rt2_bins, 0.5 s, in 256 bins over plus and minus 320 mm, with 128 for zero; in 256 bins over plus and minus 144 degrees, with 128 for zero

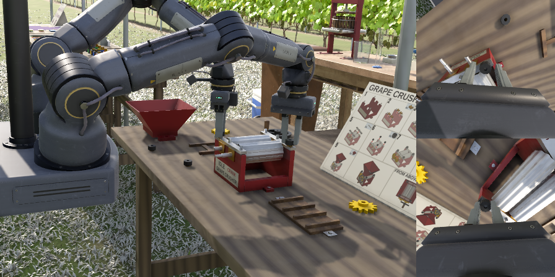R 657 -68 131, 0 0 -100, -70 72 0, 22. L 508 68 129, 0 0 -100, 53 85 0, 42. Base. Camera -107 -1262 519, 38 88 -27, 92 -39 4

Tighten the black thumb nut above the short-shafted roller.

0 128 128 128 128 128 128 255 126 129 139 128 128 136 158 128 128 128
